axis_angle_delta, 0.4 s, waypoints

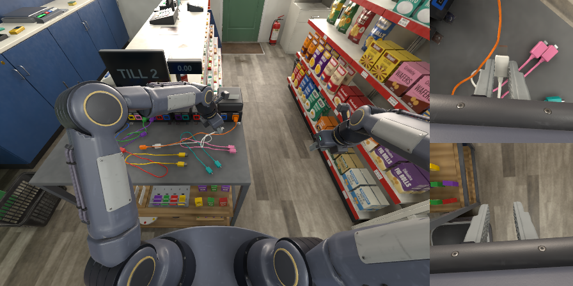R 415 -383 1010, 34 0 -94, 1 -100 0, 31. L 552 -16 965, 18 -28 -94, -86 -51 -1, 17. Base. Head 0 52. Camera 48 -1 1505, 62 0 -79, 0 -100 0

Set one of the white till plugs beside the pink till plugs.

right position: 0.0 0.0 0.0
left position: -0.1 -6.3 -1.4; rotation: 0.00 0.01 -1.00 35.3; gripper: 0.0
base: 0.0 0.0 0.0
head: -0.1 -0.1
